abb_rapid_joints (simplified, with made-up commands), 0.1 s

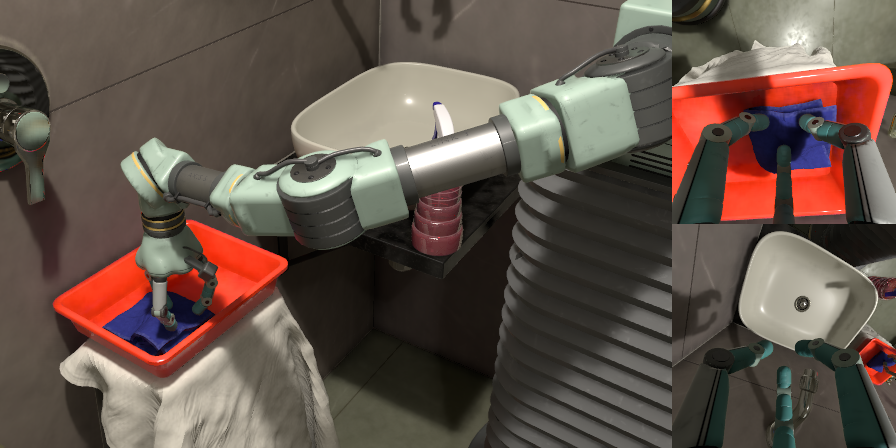R joints 123 19 -108 50 -111 133 70, 591 -198 1166, 0 0 -100, 0 100 0, 30, tips 0 -23 147, 20 12 147, -20 12 147. L joints 66 48 -70 52 107 -98 -33, 565 491 748, 0 0 -100, -43 90 0, 40, tips 0 28 147, 24 -14 147, -24 -14 147. Torso joints 306. Camera -185 1056 1482, 52 -66 -54, -79 -61 -1
T_ROB_R: MoveAbsJ [123.3,18.7,-108.1,49.5,-111.2,133.4,70.4], v10, fine, tool0;
T_ROB_R: g_MoveTo 30.2;
T_ROB_R: Set_thumb [0.0,-23.1,146.7];
T_ROB_R: Set_index [20.0,11.5,146.5];
T_ROB_R: Set_middle [-20.0,11.5,146.5];
T_ROB_L: MoveAbsJ [66.4,48.2,-70.1,51.8,106.9,-98.2,-32.5], v10, fine, tool0;
T_ROB_L: g_MoveTo 40.2;
T_ROB_L: Set_thumb [0.0,28.2,146.8];
T_ROB_L: Set_index [24.3,-14.0,146.7];
T_ROB_L: Set_middle [-24.3,-14.0,146.7];
Set_torso [306.0];

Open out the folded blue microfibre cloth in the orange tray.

T_ROB_R: g_MoveTo 30.4;
T_ROB_R: Set_thumb [0.0,-22.9,147.0];
T_ROB_R: Set_index [20.0,12.0,147.2];
T_ROB_R: Set_middle [-20.0,12.0,147.2];
T_ROB_L: MoveAbsJ [65.8,49.2,-70.6,54.0,106.5,-97.2,-25.7], v100, fine, tool0;
T_ROB_L: g_MoveTo 40.0;
T_ROB_L: Set_thumb [0.0,28.3,146.8];
T_ROB_L: Set_index [24.3,-13.6,146.7];
T_ROB_L: Set_middle [-24.3,-13.6,146.7];
